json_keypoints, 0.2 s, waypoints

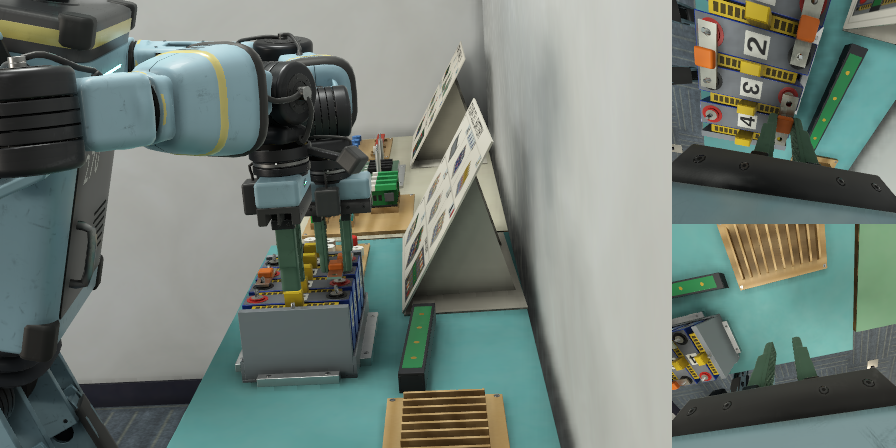R 376 -330 208, 0 -2 -100, -10 -99 2, 24. L 423 -79 142, 0 0 -100, 100 -10 0, 20. Base. Camera 440 -1474 572, -1 97 -26, 100 -1 -9
{"right": {"points": [375.3, -328.2, 327.6, 377.9, -308.3, 207.2, 373.3, -352.3, 208.0]}, "left": {"points": [422.7, -79.3, 261.8, 442.5, -81.1, 141.8, 402.7, -77.1, 141.8]}, "base": [0.0, 0.0, 0.000]}

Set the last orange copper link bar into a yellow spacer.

{"right": {"points": [375.3, -328.2, 327.5, 377.9, -308.3, 207.2, 373.3, -352.3, 207.9]}, "left": {"points": [422.7, -79.3, 259.7, 440.1, -80.8, 139.7, 405.1, -77.3, 139.7]}}
